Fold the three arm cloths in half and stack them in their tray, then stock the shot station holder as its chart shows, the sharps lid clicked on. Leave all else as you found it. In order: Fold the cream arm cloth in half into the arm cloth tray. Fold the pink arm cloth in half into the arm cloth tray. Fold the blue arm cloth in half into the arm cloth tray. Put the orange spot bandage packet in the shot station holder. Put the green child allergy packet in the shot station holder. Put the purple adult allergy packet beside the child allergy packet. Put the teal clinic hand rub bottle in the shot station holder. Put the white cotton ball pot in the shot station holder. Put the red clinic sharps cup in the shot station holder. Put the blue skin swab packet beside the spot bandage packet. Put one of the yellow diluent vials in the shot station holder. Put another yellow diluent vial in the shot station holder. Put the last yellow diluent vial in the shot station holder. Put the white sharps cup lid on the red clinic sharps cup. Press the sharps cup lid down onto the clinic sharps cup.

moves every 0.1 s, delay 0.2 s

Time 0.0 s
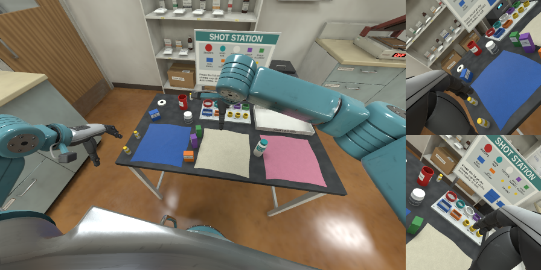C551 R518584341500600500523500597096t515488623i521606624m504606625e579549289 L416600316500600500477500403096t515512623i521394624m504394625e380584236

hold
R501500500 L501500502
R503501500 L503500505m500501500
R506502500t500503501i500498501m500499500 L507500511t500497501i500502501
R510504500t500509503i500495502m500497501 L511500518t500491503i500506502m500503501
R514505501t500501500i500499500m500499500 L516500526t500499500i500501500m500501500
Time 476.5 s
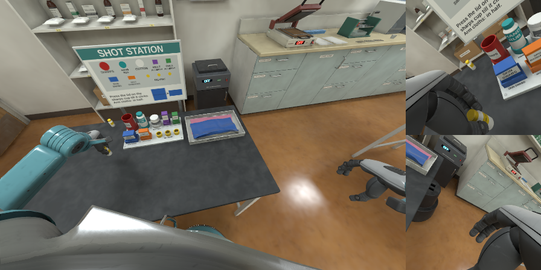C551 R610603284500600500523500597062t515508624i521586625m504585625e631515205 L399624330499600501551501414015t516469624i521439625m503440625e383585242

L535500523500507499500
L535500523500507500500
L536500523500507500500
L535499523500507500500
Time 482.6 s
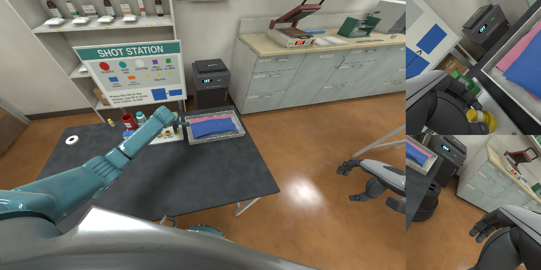C551 R610603285500600500523500597062t515508624i521586625m504585625e631515205 L465641374499600502512502401019t515471625i521437625m504438626e425598289

Li500495500
hold
hold
hold
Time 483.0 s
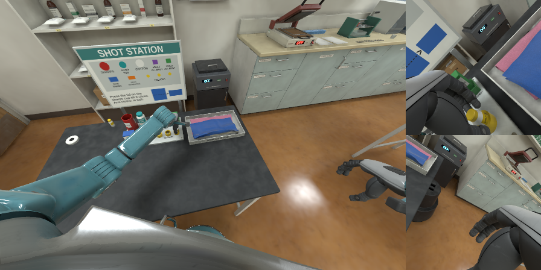C551 R610603285500600500523500597062t515508624i521586625m504585625e631515205 L465641374499600502512502401031t515476624i521430625m503430626e425598289

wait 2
L500497500m501500500
L500493500t500501500i500499500
L500488500
L500483500t500501500m500499500
L499477499
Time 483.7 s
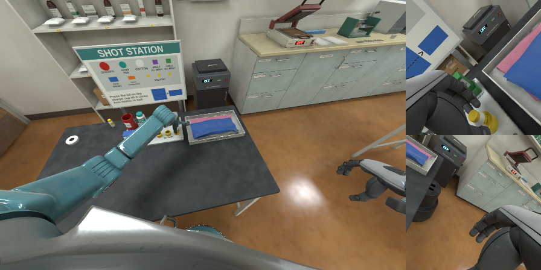C551 R610603285500600500523500597062t515508624i521586625m504585625e631515205 L465639374499600502512502401032t515477624i521429625m504429626e424598289

L498474497t500502500i500499500m500498500
L492476492499498500500
L485481486499497500500i500499500
L477488479499496500500
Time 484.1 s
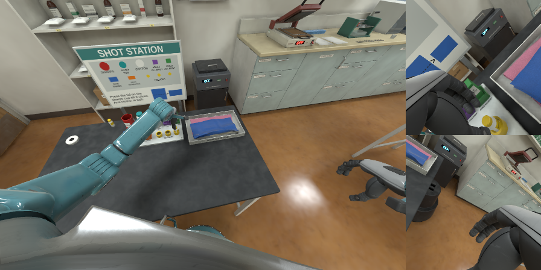C551 R610603284500600500523500597062t515508624i521586625m504585625e631515205 L464630373500600503512503401035t515478624i521428625m504428626e423596290

L472494475499495500500t501501500i500499500m500499500
L469497473499495500500
L469498472499495500500t500501500i500499500
L469498471499495500500t500501500
